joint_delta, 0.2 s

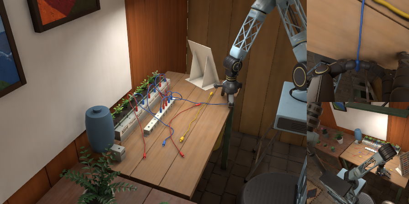R joints 55 43 38 137 103 -29 -61, 453 -166 803, -2 -4 -100, 36 -93 3, 5, tips 0 -16 156, 30 117 163, 0 12 159, -30 115 166. Torso joints 509. Base. Camera 168 1403 1750, 40 -76 -51, -90 -44 -3

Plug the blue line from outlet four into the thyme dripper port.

R523495523498543490454495t500511494i500492506m500480488r500493505 B500500500
